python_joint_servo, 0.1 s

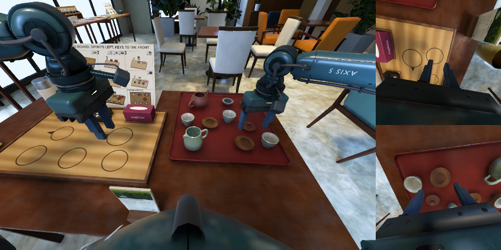R joints 108 48 -106 103 -79 86 -132, 459 -223 856, 0 0 -100, -7 100 0, 74. L joints 124 55 -105 122 -67 91 -33, 359 207 935, 1 0 -100, -99 14 -1, 27. Torso joints 246. Base. Head 0 43. Camera 111 -1 1179, 73 0 -68, 0 -100 0
right.servo_j([1.890, 0.838, -1.850, 1.791, -1.370, 1.495, -2.296])
right.gripper.move(0.074)
left.servo_j([2.170, 0.958, -1.830, 2.128, -1.170, 1.592, -0.583])
left.gripper.move(0.027)
torso.move(0.246)
base.move(0.000, 0.000, 0.000)
head.move(0.002, 0.749)

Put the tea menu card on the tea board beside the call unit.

right.servo_j([1.890, 0.839, -1.849, 1.793, -1.370, 1.495, -2.295])
base.move(-0.004, -0.006, 0.008)
head.move(-0.001, 0.747)
